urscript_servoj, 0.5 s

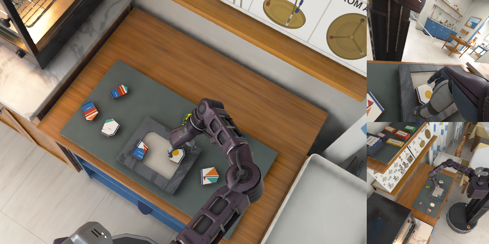R joints 93 37 -114 73 138 -79 -87, 462 -148 72, -22 -11 -97, -42 91 0, 39, tips 13 4 105, 12 75 105, 5 36 61, -8 34 53, -18 33 47. Torso joints 659. Base. Camera 43 -194 1402, 37 4 -93, 18 -98 3
servoj([1.6179, 0.6458, -1.9890, 1.2803, 2.4127, -1.3834, -1.5101])
rq_move(130)
set_thumb([0.013, 0.004, 0.105])
set_index([0.012, 0.075, 0.105])
set_middle([0.005, 0.036, 0.061])
set_ring([-0.008, 0.034, 0.053])
set_little([-0.018, 0.033, 0.047])
set_torso([0.659])
set_base([0.000, 0.000, 0.0000])

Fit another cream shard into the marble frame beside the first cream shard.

servoj([1.6344, 0.8615, -2.0796, 1.2099, 2.5320, -1.4105, -1.3626])
rq_move(105)
set_thumb([0.013, -0.001, 0.105])
set_index([0.012, 0.081, 0.105])
set_middle([0.005, 0.037, 0.062])
set_ring([-0.008, 0.034, 0.055])
set_little([-0.017, 0.033, 0.049])
set_base([0.000, 0.000, -0.0001])
